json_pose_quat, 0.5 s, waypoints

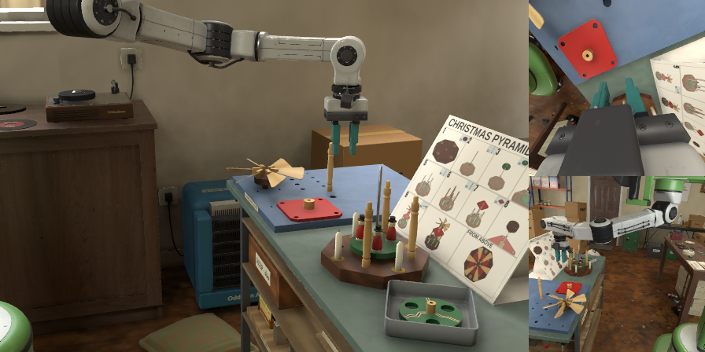R 858 220 187, 0 1 -100, 99 13 0, 30. Base. Camera 752 -1243 571, -5 95 -30, 100 6 1
{"arm": {"position": [0.858, 0.220, 0.187], "rotation": [0.002, -0.661, -0.750, -0.002], "gripper": 0.030}, "base": [0.000, 0.000, 0.000]}

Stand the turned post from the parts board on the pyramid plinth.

{"arm": {"position": [0.837, 0.406, 0.182], "rotation": [0.001, -0.800, -0.600, 0.000]}}
